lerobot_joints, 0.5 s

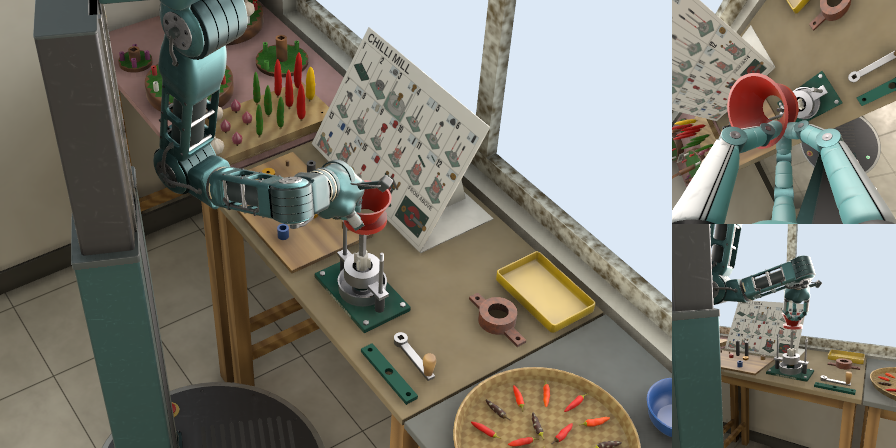R joints 51 -20 131 74 -104 108, 310 -4 249, 35 37 -86, -59 -63 -50, 0, tips 0 -11 152, 6 3 151, -6 3 150. Torso joints 789. Base. Camera 38 -1448 1590, 12 72 -68, 99 -17 0
{"j1.pos": 50.8, "j2.pos": -20.1, "j3.pos": 131.2, "j4.pos": 73.8, "j5.pos": -103.6, "j6.pos": 108.0, "grip.pos": 0, "thumb_x.pos": 0.0, "thumb_y.pos": -10.8, "thumb_z.pos": 152.1, "index_x.pos": 5.6, "index_y.pos": 3.2, "index_z.pos": 150.8, "middle_x.pos": -5.7, "middle_y.pos": 3.3, "middle_z.pos": 150.5, "t1.pos": 789.0, "forward.pos": 0.0, "left.pos": 0.0, "turn_left.pos": 0.0}

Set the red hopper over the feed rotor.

{"j1.pos": 51.1, "j2.pos": -20.6, "j3.pos": 115.6, "j4.pos": 70.7, "j5.pos": -100.5, "j6.pos": 91.7, "grip.pos": 11, "thumb_x.pos": 0.0, "thumb_y.pos": 11.0, "thumb_z.pos": 139.4, "index_x.pos": -17.3, "index_y.pos": -9.7, "index_z.pos": 132.4, "middle_x.pos": 17.0, "middle_y.pos": -9.5, "middle_z.pos": 132.8, "t1.pos": 789.0, "forward.pos": 0.0, "left.pos": 0.0, "turn_left.pos": 0.0}
